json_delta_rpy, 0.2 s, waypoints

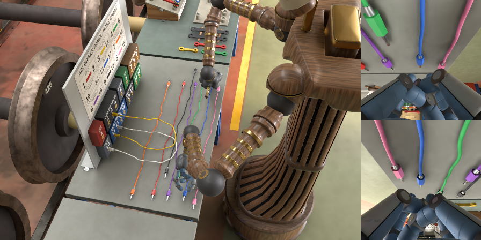R 460 -331 45, -2 -58 -82, 69 -60 41, 0, tips 0 28 135, -29 2 100, 0 28 179, -27 0 179. L 469 422 46, 0 57 -82, -71 -58 -40, 0, tips 0 -28 136, -29 -2 100, 0 -27 179, -27 0 179. Base. Camera 221 1337 1705, 17 -62 -77, -98 -22 -4

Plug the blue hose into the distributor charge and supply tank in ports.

{"right": {"position": {"x": -0.1, "y": -0.6, "z": -16.3}, "rotation": {"roll": 0.5, "pitch": 0.1, "yaw": 0.2}, "thumb": {"thumb_x": 0.0, "thumb_y": 6.5, "thumb_z": -13.7}, "index": {"index_x": 3.9, "index_y": -1.7, "index_z": 13.8}, "middle": {"middle_x": 0.5, "middle_y": 0.1, "middle_z": 0.0}, "ring": {"ring_x": -0.3, "ring_y": -0.4, "ring_z": 0.8}}, "left": {"position": {"x": -0.1, "y": -1.7, "z": -9.9}, "thumb": {"thumb_x": 0.0, "thumb_y": -6.9, "thumb_z": -14.5}, "index": {"index_x": 4.0, "index_y": 1.6, "index_z": 13.4}, "middle": {"middle_x": 0.0, "middle_y": 0.6, "middle_z": -0.3}, "ring": {"ring_x": -0.1, "ring_y": -0.1, "ring_z": 0.0}}}
